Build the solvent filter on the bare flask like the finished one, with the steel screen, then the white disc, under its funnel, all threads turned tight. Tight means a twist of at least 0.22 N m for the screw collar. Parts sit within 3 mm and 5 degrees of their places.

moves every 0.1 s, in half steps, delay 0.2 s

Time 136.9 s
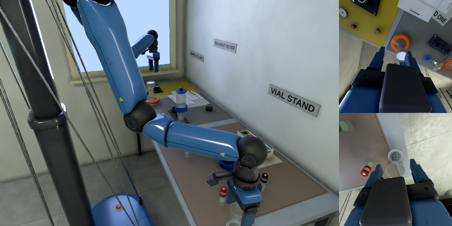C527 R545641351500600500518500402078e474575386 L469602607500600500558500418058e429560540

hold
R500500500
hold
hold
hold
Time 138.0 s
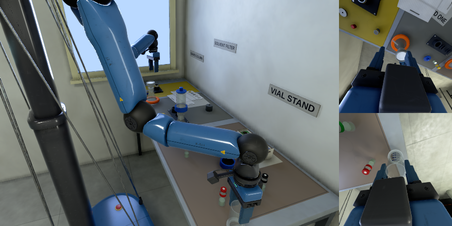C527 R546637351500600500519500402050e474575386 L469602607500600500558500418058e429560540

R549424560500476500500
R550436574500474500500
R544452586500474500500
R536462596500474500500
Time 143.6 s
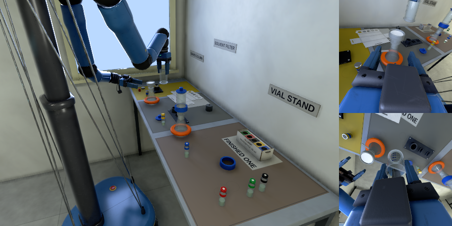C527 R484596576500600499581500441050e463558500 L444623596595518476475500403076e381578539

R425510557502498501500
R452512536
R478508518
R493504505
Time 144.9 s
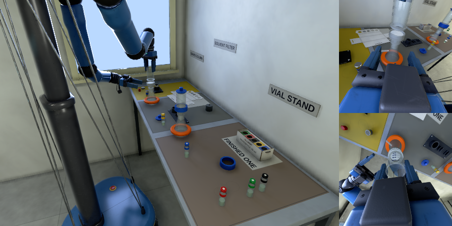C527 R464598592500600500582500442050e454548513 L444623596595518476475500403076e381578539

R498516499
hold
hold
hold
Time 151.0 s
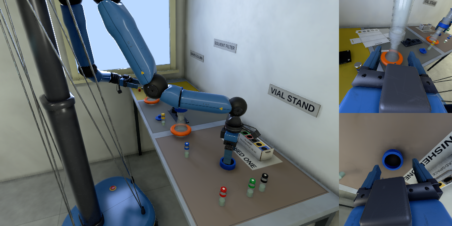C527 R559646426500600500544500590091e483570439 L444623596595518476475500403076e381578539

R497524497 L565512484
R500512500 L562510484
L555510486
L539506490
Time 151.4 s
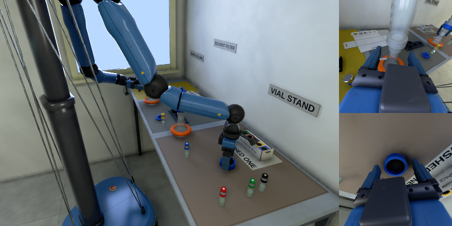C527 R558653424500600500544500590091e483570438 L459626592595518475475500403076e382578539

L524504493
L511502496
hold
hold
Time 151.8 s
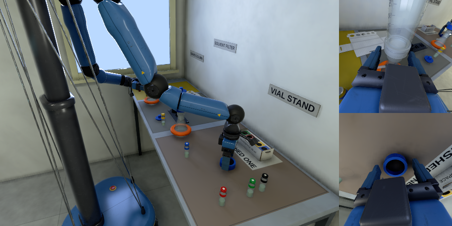C527 R558653424500600500544500590091e483570438 L467627590595518476475500403076e384578540

R500500500500500500468 L500500500498500499460
L500500500498500499460
L499500502500500500460
hold
hold
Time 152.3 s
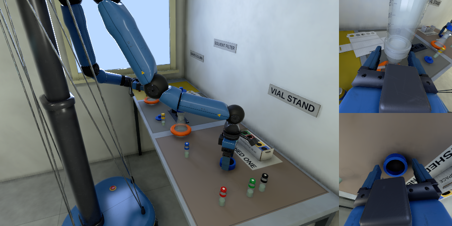C527 R558654424500600500544500590081e483570438 L467627590595517476475500403076e384578540

L500498500500500500469
hold
R500498500500500500490
hold
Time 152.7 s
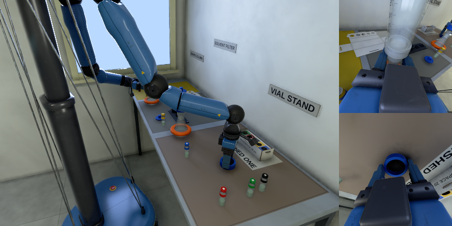C527 R558654424500600500544500590066e483570438 L467627591595517476475500403042e384578540

hold
hold
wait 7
R501480508500498500500 L498498499
R500460526500496500500
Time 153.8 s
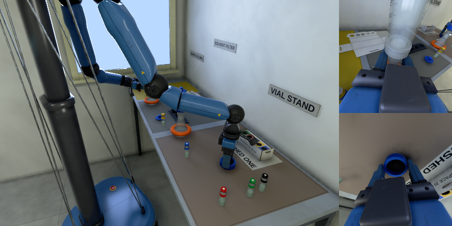C527 R558653424500600500544500590066e483570438 L467627590595517476475500403041e384578540

R499450561500490500500
R495446597500484500500
R493444616500480500500
R489448620502480501500
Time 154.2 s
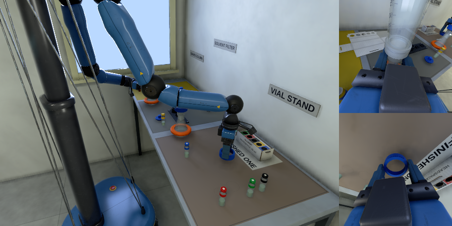C527 R558645434500600500539500592066e480572441 L467627590595518476475500403041e384578540

R486448621502478501500
R482450623502476501500
R478452624502474501500
R477452623502472501500
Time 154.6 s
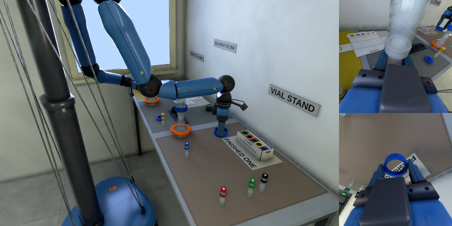C527 R556633460500600499524501597066e476573449 L467627590595517476475500403041e384578540

R475450622502470501500
R471450621502470501500
R467452623502470501500
R464452620502468501500
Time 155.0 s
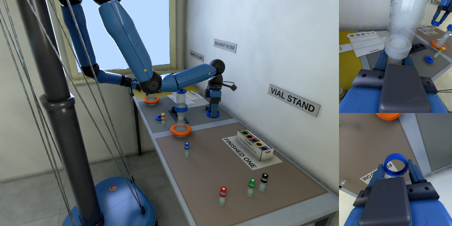C527 R550622487500600499502501600066e476572457 L467627590595518476475500403041e384578540

R460452618500468500500
R458454618500468500500
R453454617502468501500
R449454616502466501500
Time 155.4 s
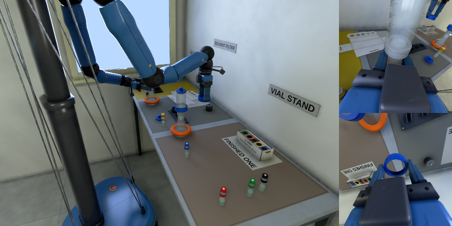C527 R542612514500600499478501598066e478570467 L467627590595518476475500403041e384578540

R444456612503466500500
R441456610502466501500
R437456609502466501500
R432458608500466500500
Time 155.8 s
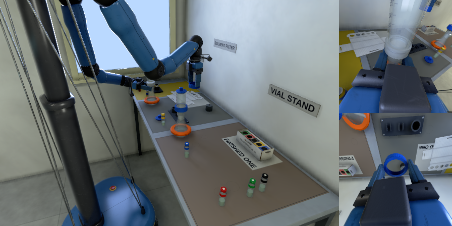C527 R530602539500600500454500589066e479565480 L467627590595517476475500403041e384578540

R425460604500468500500
R420462600502468501500
R414464595502468501500
R410468591503470500500
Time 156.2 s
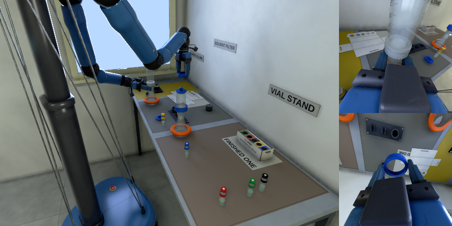C527 R515594563500600499433501574066e476557495 L467627590595517476475500403041e384578540

R402472585503472500500
R394478576502472501500
R384486563500472500500
R380496549500476500500
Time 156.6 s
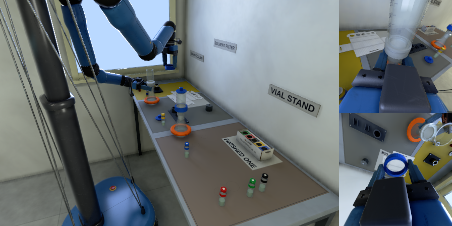C527 R494587583500600500418500557066e470549508 L467627590595517476475500403041e384578540

R390506526502480501500
R410512509502484501500
R442512499
R473506496500496500500
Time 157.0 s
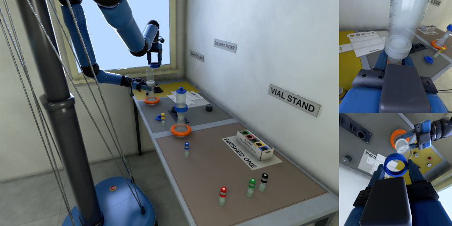C527 R470587592500600500409500542066e458545515 L466627591595517476475500403041e384578540

R490502497
hold
R498500499
hold
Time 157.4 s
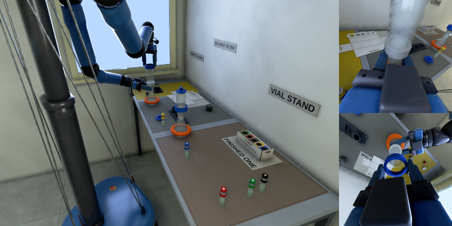C527 R464589592500600500408500539066e454547514 L467627590595518476475500403041e384578540

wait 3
R500498497
hold
R500500497
hold
hold
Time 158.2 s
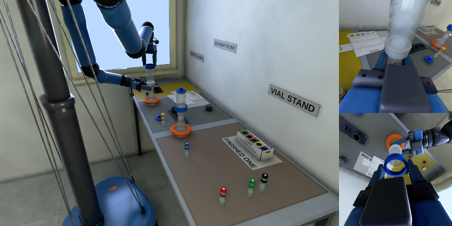C527 R464589591500600500408500539066e454547514 L467627590595517476475500403041e384578540

R500508497
R498516496
R500520497
R500518500
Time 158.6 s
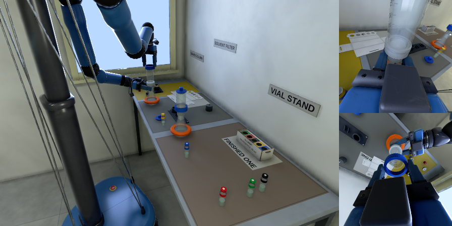C527 R464590591500600500408500539066e454547513 L467627590595517476475500403041e384578540

R500518500
R498518499
R498516499
R498512499
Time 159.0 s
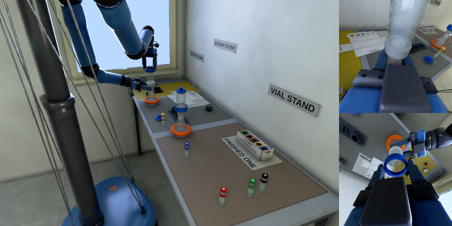C527 R464595591500600500408500539066e454548513 L467627590595517476475500403041e384578540

hold
hold
hold
R501528498
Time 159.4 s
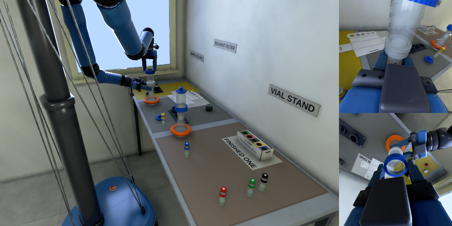C527 R464597591500600500408500539066e454549512 L467627590595517476475500403041e384578540

R501558498
R500570497
R498568499
R498550499
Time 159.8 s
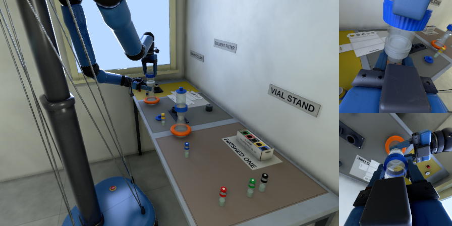C527 R464605591500600499408500539066e454549512 L467627590595518476475500403041e384578540

R500528500
R500510500
R501502498
hold
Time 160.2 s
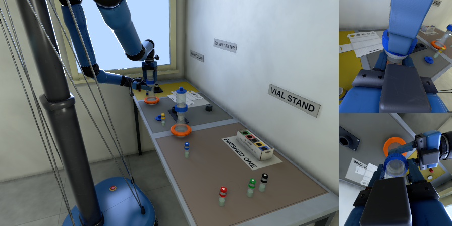C527 R464615591500600500408500539066e454549512 L467627590595517476475500403041e384578540

hold
R501502498500532500500
R500502500500566500500
R500502500500590500500
R500502500498604499500
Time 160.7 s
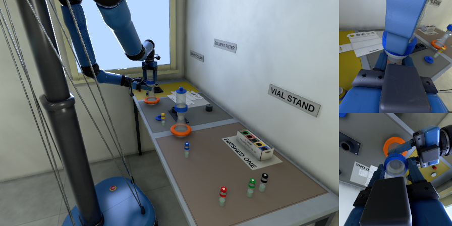C527 R463615591499600500416499554066e454549512 L467627590595518476475500403041e384578540

R500502500498612499500
R500502500500614500500
R501502498500614500500
R501502498498614499500
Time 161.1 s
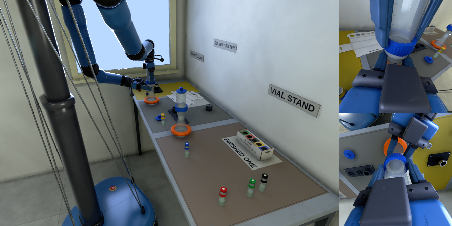C527 R463615591499600500478500598066e454549512 L467627590595517476475500403041e384578540

R501502498498614499500
R501502498498614499500
R501502498498614499500
R501502498498614499500
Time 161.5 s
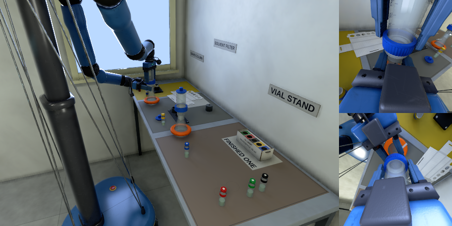C527 R463615591499600500559500581066e454549512 L467627590595517476475500403041e384578540

R503502497500614500500
R503502497500614500500
R503502497498614499500
R501502496498614499500
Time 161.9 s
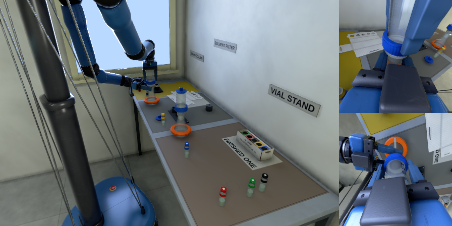C527 R464615592499600500600501509066e454549512 L467627590595517476475500403041e384578540

R501502496498614499500
R501502496498614499500
R501502496498614499500
R501502496498614499500
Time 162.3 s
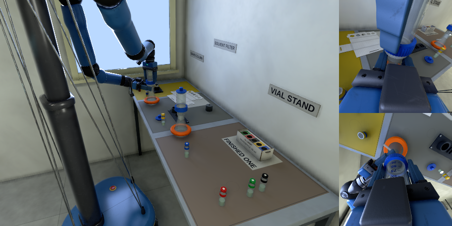C527 R464615592499600500572501431066e454549512 L467627590595517476475500403041e384578540

R500502497498612499500
R498502496498612499500
R498502496500614500500
R498502496500614500500
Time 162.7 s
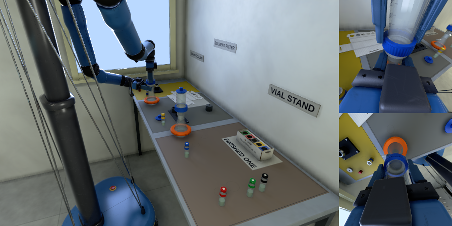C527 R464615591500600500496500400066e454549512 L467627590595517476475500403041e384578540

R498502496499614502500
R498502499499612502500
R498502499500600500500
R498502499500584500500
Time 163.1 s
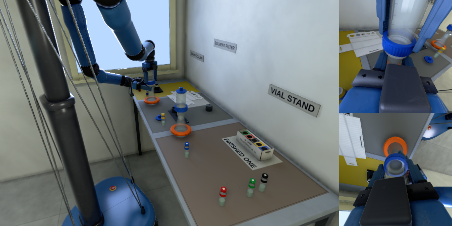C527 R464615591500600500422500437066e454549512 L467627590595517476475500403041e384578540

R498502499500558500500
R498502499500532500510
R500502500500514500500
R500502500500506500500
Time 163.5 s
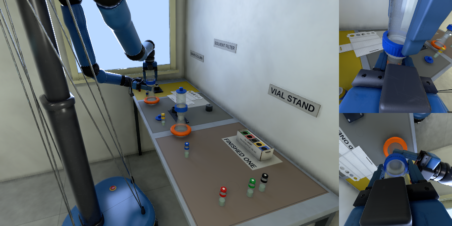C527 R464615591500600500401500486066e454549512 L467627590595517476475500403041e384578540

hold
R498498499500494500500
R498498499500468500500
R498498499500438500500
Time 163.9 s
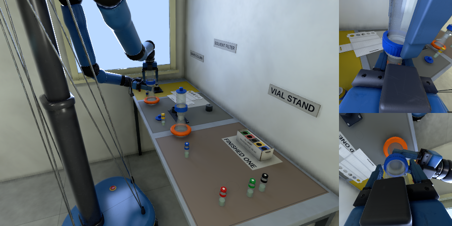C527 R464616591500600500401500489076e454549512 L467627590595517476475500403041e384578540

R500498500500412500500
R500498500500396500500
R500498500502388501500
R498498499502386501500
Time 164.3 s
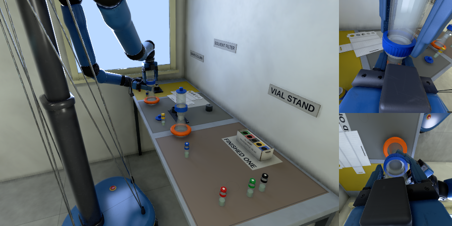C527 R464616591500600499419499441076e454549512 L467627590595517476475500403041e384578540

R500498500501386498500
R500500500501388498500
R498500499500388500500
R498500499500388500500
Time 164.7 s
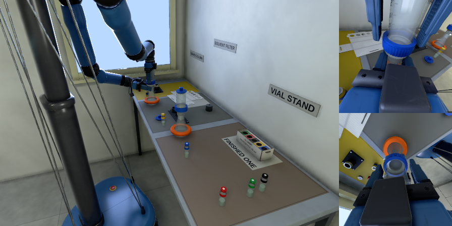C527 R464615591500600500492500400076e454549512 L467627590595517476475500403041e384578540

R500498500500386500500
R500498500500386500500
R500498497500386500500
R500500497500388500500
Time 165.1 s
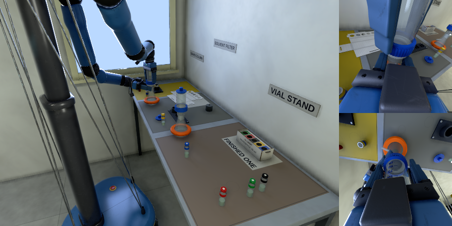C527 R464615591500600500570500428076e454549512 L467627590595517476475500403041e384578540

R500500500500388500500
R500498500500388500500
R498498499500388500500
R498498499500386500500
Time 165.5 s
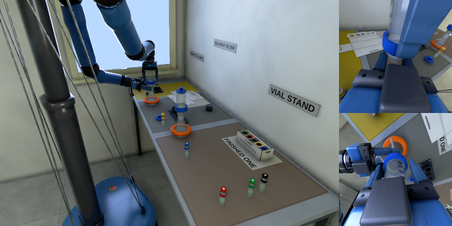C527 R464616591500600500600500506076e454549512 L467627590595517476475500403041e384578540

R498498499500386500500
R500498500500388500500
R500500500502388501500
R500500500502386501500
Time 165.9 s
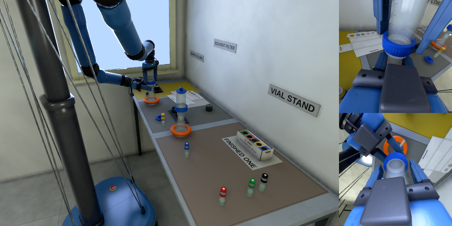C527 R464615591500600499561501579076e454549512 L467627590595517476475500403041e384578540

R500498500501386498500
R498498499501388498500
R498498499500388500500
R500500497500390500500
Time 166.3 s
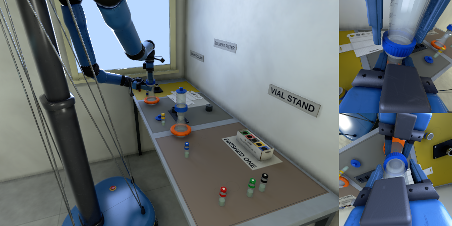C527 R464615591500600500480500598076e454549512 L467627590595517476475500403041e384578540

R501500498500400500500
R500500500500416500500
R500498500502444501500
R498498499502468501482
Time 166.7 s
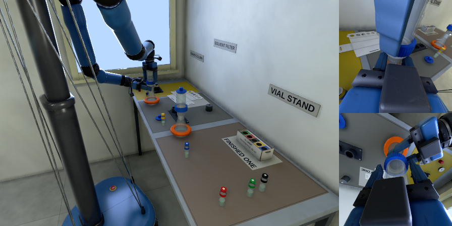C527 R464615591500600500417500555076e454549512 L467627590595517476475500403041e384578540

R498498499500486500500
hold
hold
hold
